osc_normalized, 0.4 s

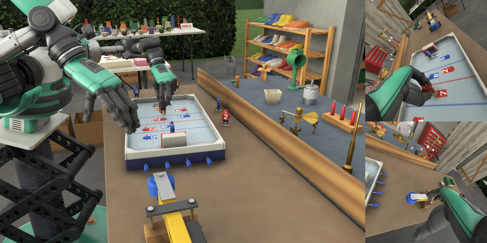R 457 -404 227, 0 0 -100, 97 -25 -1, 96, tips 15 -12 123, 21 106 124, 4 106 125, -13 107 122, -28 104 102. L 487 50 107, 0 -2 -100, -57 82 -2, 8, tips 15 -35 124, 24 -57 126, 6 -58 125, -10 -43 56, -22 -42 51. Base. Camera 674 -965 468, -10 91 -39, 99 10 -3

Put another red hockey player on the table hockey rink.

[0.000, 0.000, 0.000, 0.000, 0.000, 0.000, -1.00, 0.000, 0.000, 0.000, 0.000, 0.000, 0.000, 0.000, 0.000, 0.000, 0.000, 0.000, 0.000, 0.000, 0.000, 0.000, -0.005, -0.001, -0.082, 0.000, 0.000, 0.000, 1.00, 0.000, 0.000, 0.000, 0.000, 0.000, 0.000, 0.000, 0.000, 0.000, 0.000, 0.000, 0.000, 0.000, 0.000, 0.000, 0.000, 0.000, 0.000]
